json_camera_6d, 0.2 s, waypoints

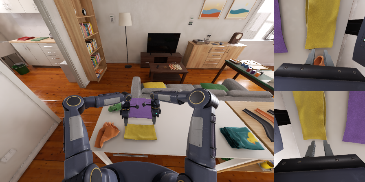R 137 249 740, -2 96 27, 4 -27 96, 25. L -85 258 728, -2 96 27, -3 27 -96, 26. Base. Camera 1595, 0 -75 -66
{"right": {"position": [0.137, 0.249, 0.740], "rotation": [-0.999, -0.035, 0.035, 0.043, -0.271, 0.962], "gripper": 0.025}, "left": {"position": [-0.085, 0.258, 0.728], "rotation": [0.999, 0.029, -0.026, -0.033, 0.271, -0.962], "gripper": 0.026}, "base": [0.000, 0.000, 0.000]}

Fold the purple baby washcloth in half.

{"right": {"position": [0.138, 0.235, 0.749], "rotation": [-0.999, -0.028, 0.029, 0.037, -0.358, 0.933], "gripper": 0.034}, "left": {"position": [-0.084, 0.240, 0.744], "rotation": [0.999, 0.029, -0.033, -0.041, 0.358, -0.933], "gripper": 0.034}, "base": [0.000, 0.000, 0.000]}
